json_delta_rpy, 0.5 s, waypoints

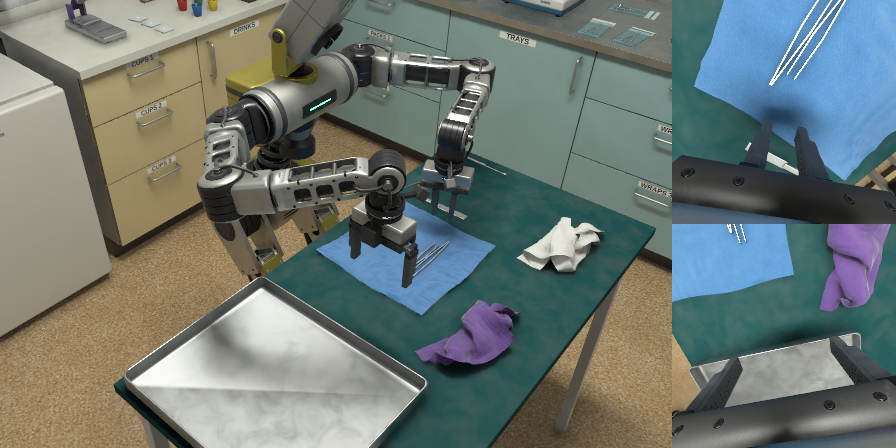R 494 -271 182, 0 0 -100, 100 -2 0, 110. L 414 93 61, 0 0 -100, -94 -35 0, 29. Base. Camera 1016 -1039 1003, -50 61 -62, 77 64 1

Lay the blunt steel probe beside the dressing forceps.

{"right": {"position": {"x": 0.1, "y": 0.0, "z": 0.0}, "rotation": {"roll": -0.1, "pitch": 0.0, "yaw": 0.0}}, "left": {"position": {"x": -41.7, "y": 162.7, "z": -1.5}, "rotation": {"roll": 0.4, "pitch": 0.0, "yaw": 33.6}, "grip": 0.29}}
